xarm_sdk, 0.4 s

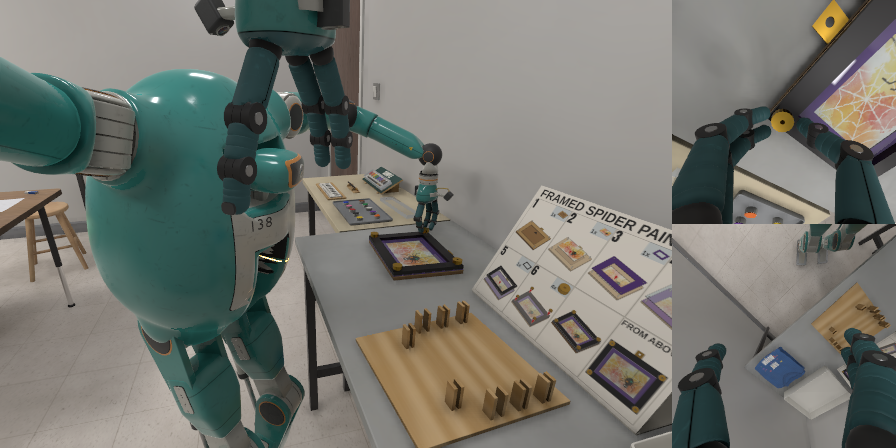R 370 -286 1195, 0 0 -100, 0 100 0, 126, tips 0 -75 146, 12 74 147, -12 74 147. L 314 598 807, 1 -2 -100, -28 -96 2, 28, tips 0 23 145, 12 -23 147, -12 -22 147. Base. Camera 529 -545 1264, -39 84 -37, 91 42 -1
right.set_servo_cartesian([370.0, -286.3, 1194.9, 180.0, -0.2, 180.0])
right.set_gripper_position(850)
right.move_thumb(0.0, -74.9, 145.6)
right.move_index(11.5, 73.7, 146.7)
right.move_middle(-11.5, 73.7, 146.7)
left.set_servo_cartesian([314.1, 598.2, 807.4, 179.1, -1.2, -16.5])
left.set_gripper_position(190)
left.move_thumb(0.0, 22.8, 145.4)
left.move_index(11.5, -23.1, 147.0)
left.move_middle(-11.5, -22.0, 146.6)
base.move(0.0, 0.0, 0.0)

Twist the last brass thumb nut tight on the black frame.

right.set_servo_cartesian([369.9, -286.4, 1194.9, 179.9, -0.2, 180.0])
right.move_index(11.5, 73.6, 146.8)
right.move_middle(-11.5, 73.6, 146.8)
left.set_servo_cartesian([316.1, 598.0, 807.3, 178.5, 0.1, 37.2])
left.set_gripper_position(195)
left.move_thumb(0.0, 22.7, 145.4)
left.move_index(11.5, -22.1, 147.0)
left.move_middle(-11.5, -22.6, 146.5)
base.move(-0.2, -0.1, 0.0)
